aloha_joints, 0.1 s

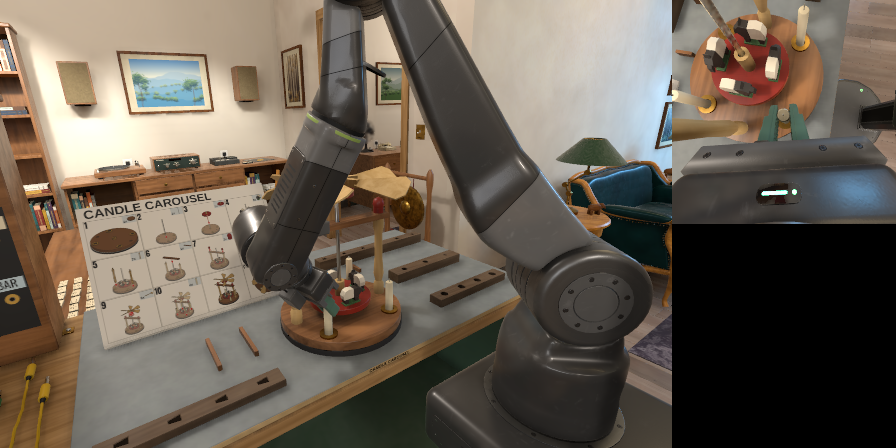R joints -50 41 111 -36 56 152, 395 154 962, 16 -57 -81, -96 -27 0, 15. Torso joints 531. Base. Camera -129 443 1319, 82 -49 -31, -53 -85 -4
[-0.879, 0.724, 1.929, -0.620, 0.980, 2.659, 0.13, 0.531, 0.000, 0.000, 0.000]

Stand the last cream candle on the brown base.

[-0.877, 0.749, 1.932, -0.633, 0.955, 2.679, 0.00, 0.531, 0.000, 0.000, 0.000]
